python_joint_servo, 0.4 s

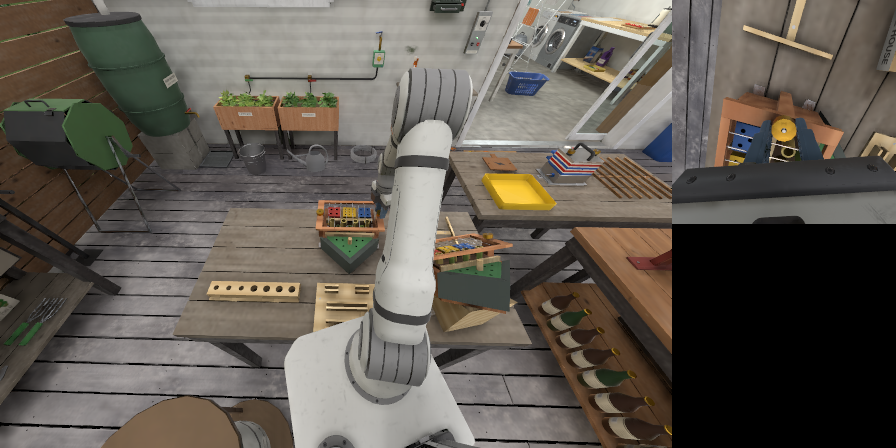R joints 25 33 109 -1 37 63, 521 -215 151, 1 -1 -100, -100 -6 -1, 28. Torso joints 562. Base. Head -17 50. Camera -2 127 789, 62 -19 -76, -29 -96 0
arm.servo_j([0.433, 0.582, 1.908, -0.014, 0.639, 1.092])
arm.gripper.move(0.028)
torso.move(0.562)
base.move(0.000, 0.000, 0.000)
head.move(-0.299, 0.868)

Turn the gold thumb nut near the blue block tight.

arm.servo_j([0.435, 0.581, 1.911, -0.007, 0.632, 1.967])
arm.gripper.move(0.025)
